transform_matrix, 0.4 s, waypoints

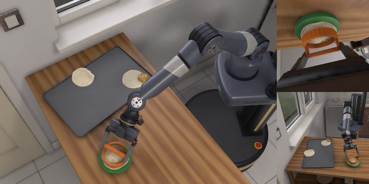R 683 427 73, 43 65 -62, -83 55 -1, 99. Camera 610 881 1191, -3 -55 -84, -100 6 0
matrix: -0.338 -0.835 0.434 0.683 -0.525 0.550 0.649 0.427 -0.781 -0.009 -0.624 0.073; gripper: 0.099

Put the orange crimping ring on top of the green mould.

matrix: -0.338 -0.835 0.434 0.683 -0.525 0.550 0.649 0.427 -0.781 -0.009 -0.624 0.062; gripper: 0.090
